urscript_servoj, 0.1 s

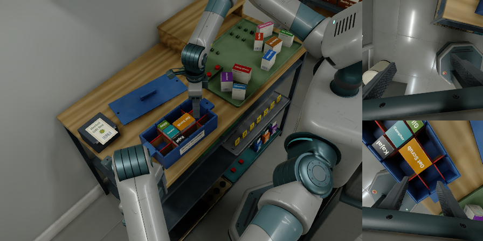R joints 108 20 -109 115 -80 72 65, 500 -30 126, 0 1 -100, 43 -90 -1, 65. L joints 118 82 -90 126 -70 109 -127, 391 449 271, 0 0 -100, 9 -100 0, 128. Torso joints 652. Base. Camera 116 669 1087, 34 -51 -79, -88 -47 -8
servoj([1.8826, 0.3475, -1.8957, 2.0053, -1.3913, 1.2502, 1.1354]) # right
rq_move(126) # right
servoj([2.0583, 1.4274, -1.5784, 2.2005, -1.2244, 1.9062, -2.2245]) # left
rq_move(0) # left
set_torso([0.652])
set_base([0.000, 0.000, 0.0000])

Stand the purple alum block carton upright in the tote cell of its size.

servoj([1.8806, 0.4893, -1.8980, 2.0898, -1.4152, 1.2864, 0.7198]) # right
servoj([2.0594, 1.4264, -1.5777, 2.1994, -1.2237, 1.9081, -2.2243]) # left
set_base([0.000, 0.000, 0.0005])
